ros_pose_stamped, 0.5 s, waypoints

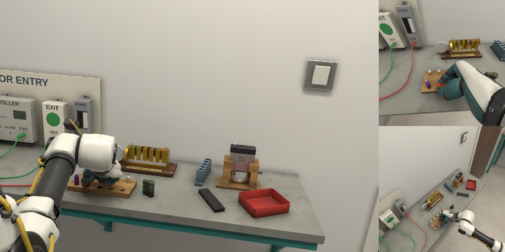R 451 -233 33, 28 53 -80, 88 -47 0, 2, tips 15 33 124, 16 56 125, 7 44 72, -10 40 64, -22 39 57. Base. Camera -321 -466 441, 96 -3 -29, -1 -100 7
pose: {position: {x: 0.4506, y: -0.2327, z: 0.0334}, orientation: {x: -0.813, y: -0.489, z: -0.272, w: 0.165}}
gripper: {position: 0.0022}
thumb: {thumb_x: 0.0148, thumb_y: 0.0328, thumb_z: 0.1241}
index: {index_x: 0.0161, index_y: 0.0562, index_z: 0.1255}
middle: {middle_x: 0.0066, middle_y: 0.0438, middle_z: 0.0715}
ring: {ring_x: -0.0098, ring_y: 0.0403, ring_z: 0.0636}
little: {little_x: -0.0216, little_y: 0.0391, little_z: 0.0574}
base: {forward: 0.0000, left: 0.0000, turn_left: 0.000}

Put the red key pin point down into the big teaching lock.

pose: {position: {x: 0.4925, y: -0.2653, z: 0.1056}, orientation: {x: -0.806, y: -0.498, z: -0.271, w: 0.167}}
gripper: {position: 0.0000}
thumb: {thumb_x: 0.0150, thumb_y: 0.0368, thumb_z: 0.1231}
index: {index_x: 0.0169, index_y: 0.0516, index_z: 0.1241}
middle: {middle_x: 0.0066, middle_y: 0.0438, middle_z: 0.0686}
ring: {ring_x: -0.0098, ring_y: 0.0408, ring_z: 0.0613}
little: {little_x: -0.0206, little_y: 0.0401, little_z: 0.0549}
base: {forward: -0.0001, left: 0.0000, turn_left: 0.000}
